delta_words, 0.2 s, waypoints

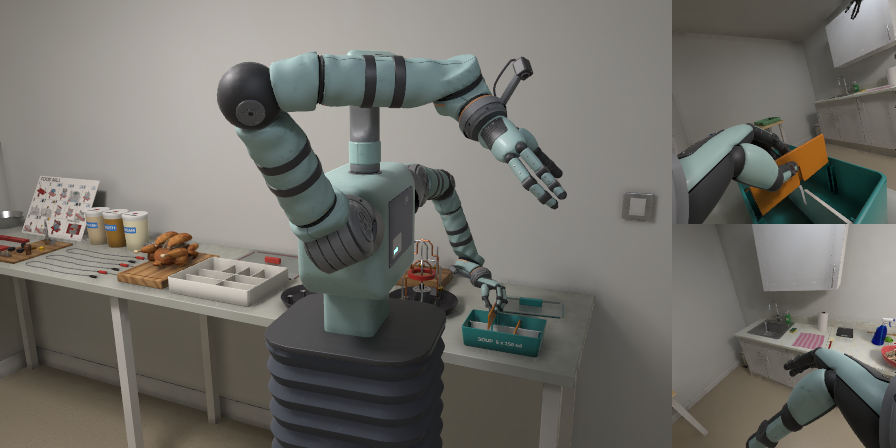R 273 144 747, 73 67 -16, -32 12 -94, 81, tips 13 -10 103, 18 89 104, 3 90 105. L 425 668 1585, -16 73 -67, -67 41 61, 0, tips 18 -40 101, 21 -55 105, 4 -46 101. Base. Camera 1633, -1 25 97, 100 2 0

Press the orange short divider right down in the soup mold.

R right 0 L down 6 tipaway 0t498491495i499504499m499506497 B500500500
